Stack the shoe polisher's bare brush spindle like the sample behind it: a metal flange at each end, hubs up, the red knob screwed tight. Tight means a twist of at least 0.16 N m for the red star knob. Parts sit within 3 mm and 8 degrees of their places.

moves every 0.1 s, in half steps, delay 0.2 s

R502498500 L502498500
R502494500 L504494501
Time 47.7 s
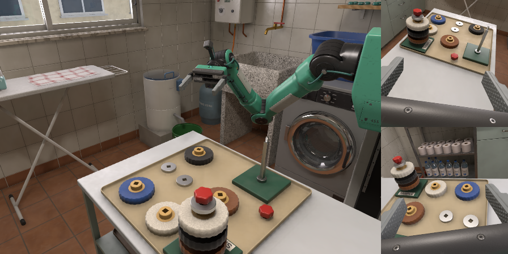C526 R506570458454527415413502548110e585624539 L609561327421535550554504584110e730590315

R502482500e498482500 L504482503e500484500
R504464503e500466500 L504466503e500468500
R504450503e498454500 L502452500e498456500
R504444501e492450501 L504444501e494452497
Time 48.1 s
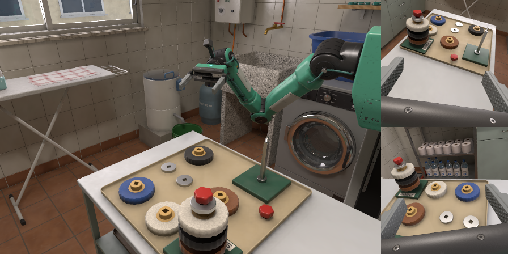C526 R505569458454527415413502548110e584622539 L609560327421535550554504584110e730589315

R502444500e492450501 L502444500e496452497
R502454500e498456500 L502454502e498456500
R502456502e500458500 L502458502e500458500
R504458503e500460500 L504458501e500460500
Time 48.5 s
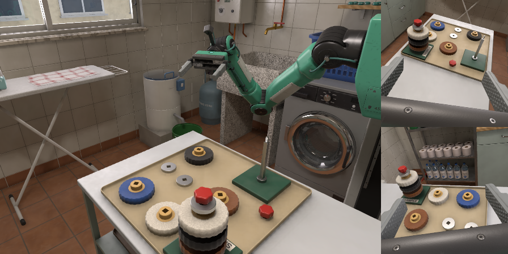C526 R506557458454527415413502548110e583612539 L609548327421535550554504584110e730579315

R504458501e500460500 L504458501e498460500
R502460500e500460498 L502460500e498462502
R502468500e508462497 L502468500e502464502
R502482500e508478499 L504484501e502478502
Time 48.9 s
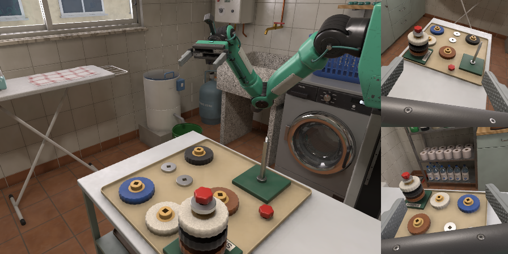C526 R506548458454527415413502548110e583604539 L609539327421535550554504584110e730570315

R504494501 L504496503
hold
L502496500
hold
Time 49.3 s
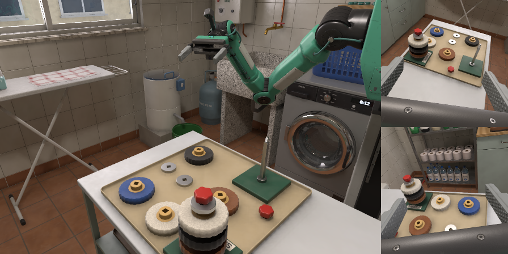C526 R506545458454527415413502548110e585599539 L609536327421535550554504584110e730565316

hold
B496495500
B486485500
R501498506 B476472500
B468463500
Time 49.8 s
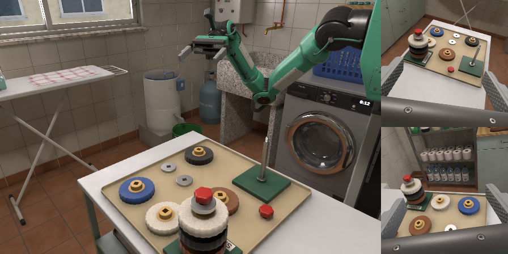C526 R506545459454527415413502548110e584599540 L609536327421535550554504584110e730565316

B464458500
B464460501
B468465501
B477475500
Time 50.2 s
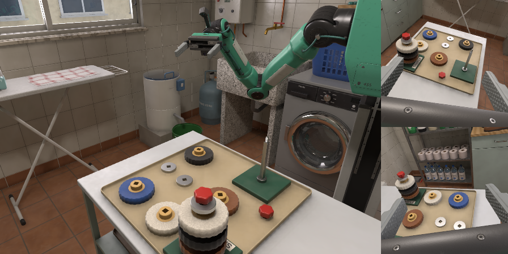C526 R501545478454527415413502548110e580599558 L604536346421535550555504584110e726565334

B489487500
hold
hold
hold
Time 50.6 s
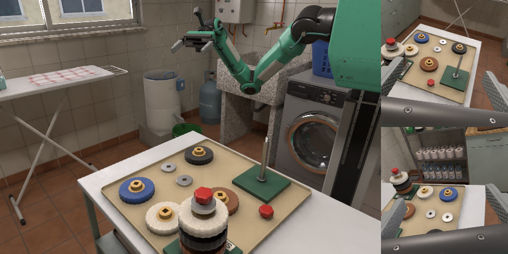C526 R498546493454526415412503548110e576598572 L601536362421535550554504584110e723566349

hold
hold
hold
hold
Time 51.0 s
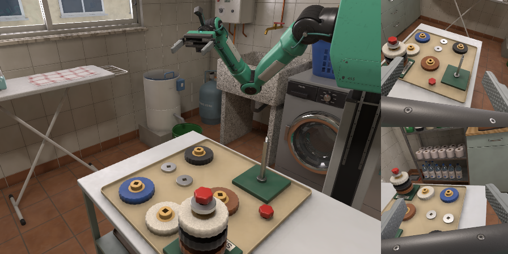C526 R498545490454527415412502548110e577599572 L601537359420535550554504584110e723565349

hold
hold
hold
hold
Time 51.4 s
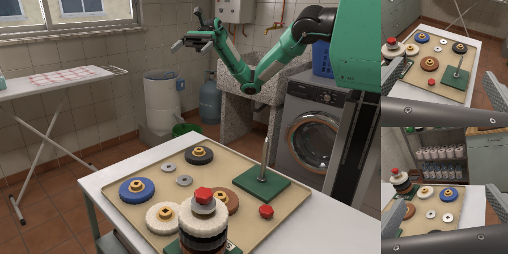C526 R498545491454527415412502548110e577599572 L601536360421535550554504584110e723565349

R503498496
R502498486500496500500
R502498474498494498500
R502498462499492496500e472502482
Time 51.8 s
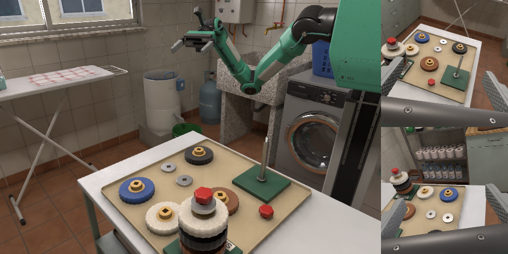C526 R498545491454527415412502548110e576599572 L601536360421535550554504584110e723565349

R503500450499490496500e465500475
R505500438497486495500e461496476
R507498426499484496500e453492473
R510498417499482494500e444488468
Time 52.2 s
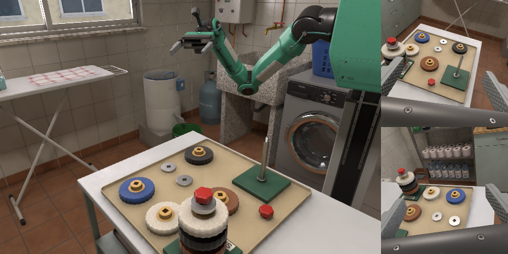C526 R498546485459527413410504544110e571598569 L601536360421535550554504584110e723565349

R513498411501480494500e440484465
R518500406503480494500e439480463
R522500402505480495500e437474462
R526502403507480495500e433468460
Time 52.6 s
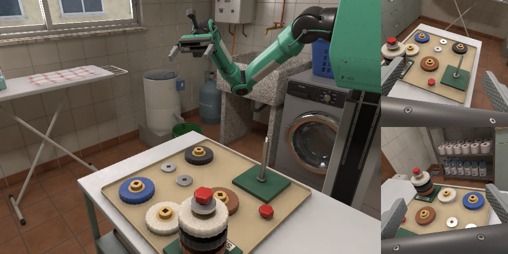C526 R499546466473528408405509531110e561596563 L601536360421535550554504584110e723565349

R528504403511480496500e431462460
R528508407513480496500e433454462
R527512413515482496500
R526518421519486497500
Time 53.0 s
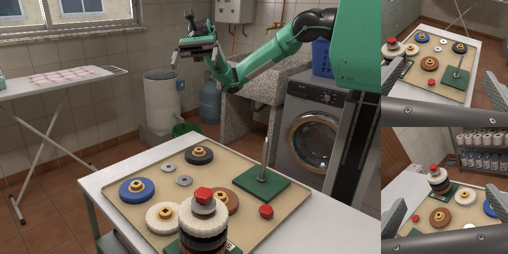C526 R503547447486533407403512519110e547590555 L601536360421535550554504584110e723566349

R522524431520488499500e442440471
R517528442522492499500e447436478
R509534455522494501500e452434481
R499538467524498502500e460434486
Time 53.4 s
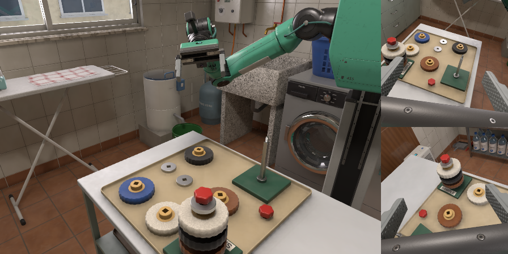C526 R508551427499546411401513508110e534578548 L601536360421535550554504584110e723565349

R489542480526502502500e463432489
R481542493524504502500e470434496
R473544506524506503500e476438500
R467542517524510503500e481442503
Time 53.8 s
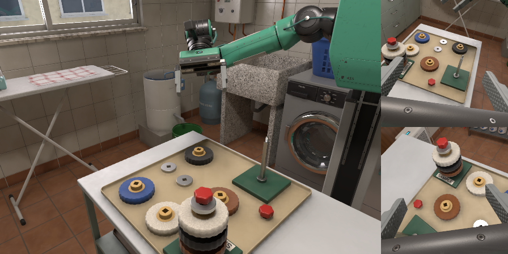C526 R507560419500561421401511508110e525564546 L601536360421535550554504584110e723565349

R462540525522512503500e485446504
R459538530520512503500e490452511
R456536536518514503500e493456509
R458530540518514503500e496464512
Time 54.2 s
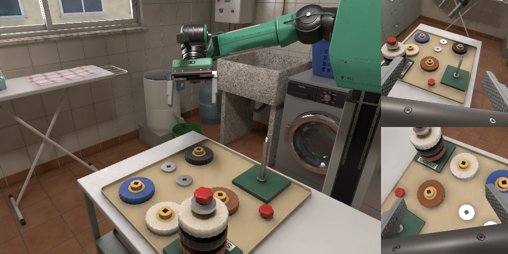C526 R501568421495572431401508515110e521551547 L601536360421535550554504584110e723565349

R461526543516514502500e499470510
R466524541514512502500e499472508
R470520538510510501500e501476510
R475516533508510501500e501484508
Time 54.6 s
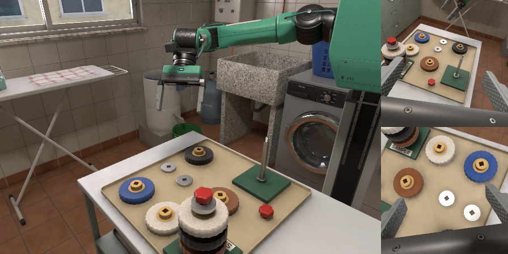C526 R491576429487581443404503526110e521542551 L601536360421535550554504584110e723565349

R482512526506508501500e500488502
R487506518504506501500
R494502511
R499500506502502500500
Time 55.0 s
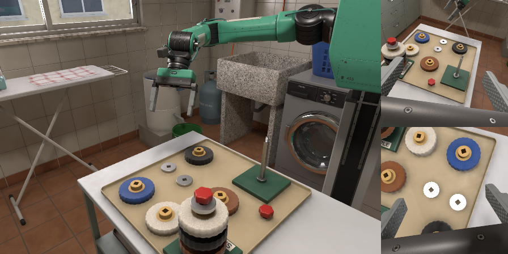C526 R485581436483584449406500533110e521538553 L601536360421535550554504584110e723565349

hold
hold
hold
hold
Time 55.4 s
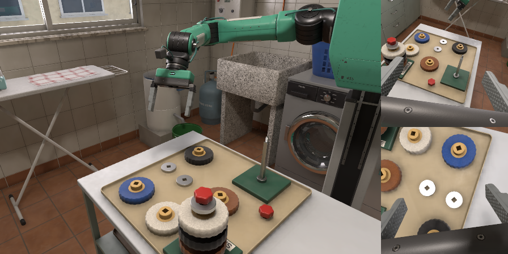C526 R484581438482585451406500535110e521537554 L601536360421535550554504584110e723565349

R504496501
R506494501
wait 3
R502508502500500500497
R502524502500500500486
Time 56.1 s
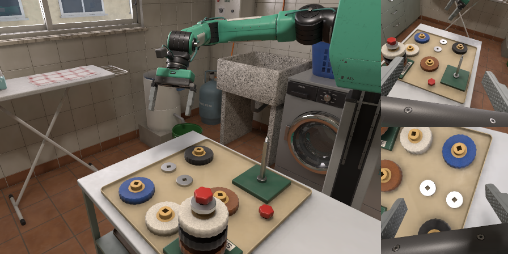C526 R484581438482585451406500535110e521537554 L601536360421535550554504584110e723565349

R500548502500502500500
R498570500500504500484
R498588500500506500500
R498596500500506500492
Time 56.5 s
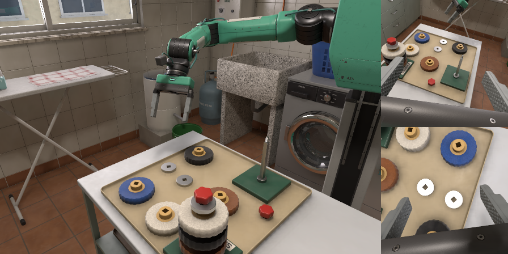C526 R483588438481585451407500536086e522538554 L601536360421535550554504584110e723565349

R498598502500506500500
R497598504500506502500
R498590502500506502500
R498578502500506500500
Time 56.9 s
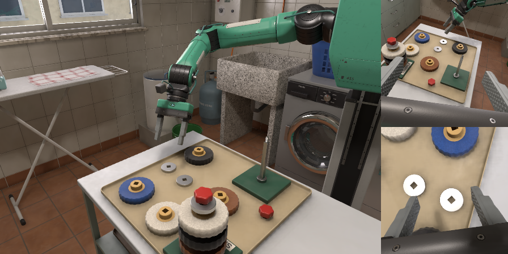C526 R482609438480585452408500540072e521543552 L601536360421535550554504584110e723565349

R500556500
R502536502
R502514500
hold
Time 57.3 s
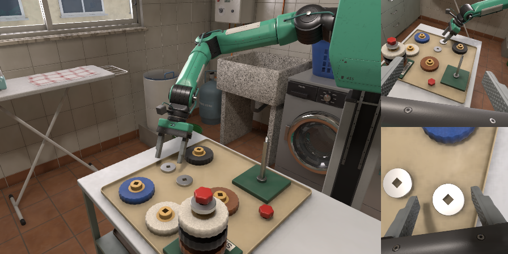C526 R481624438478585453410500543072e522550549 L601536360421535550554504584110e723565349

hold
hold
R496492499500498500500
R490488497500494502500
